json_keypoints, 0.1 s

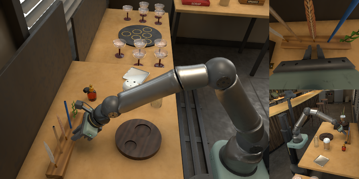R 741 54 922, 67 5 -74, 8 -100 0, 18. Base. Camera 504 571 1653, 2 -74 -67, -100 -7 4
{"arm": {"points": [660.9, 47.8, 1011.1, 739.6, 73.3, 922.0, 742.6, 35.4, 922.0]}, "base": [0.0, 0.0, 0.000]}

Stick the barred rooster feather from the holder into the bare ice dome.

{"arm": {"points": [681.5, 47.2, 1001.0, 760.3, 71.7, 912.0, 763.1, 35.9, 912.0]}, "base": [0.0, -0.2, 0.000]}
